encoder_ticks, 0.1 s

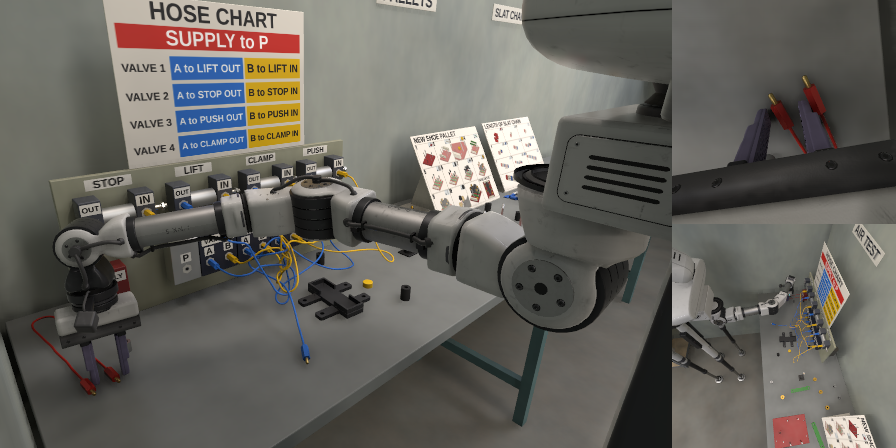R joints -2 88 -96 63 -83 85 -109, 764 357 15, -10 2 -99, 12 99 1, 33. Torso joints 610. Base. Camera 100 467 504, 69 -63 -36, -67 -74 2
2028,3054,951,2759,1107,3016,805,33,610,0,0,2048

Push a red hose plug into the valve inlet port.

2028,3054,951,2759,1107,3016,805,0,610,0,0,2048
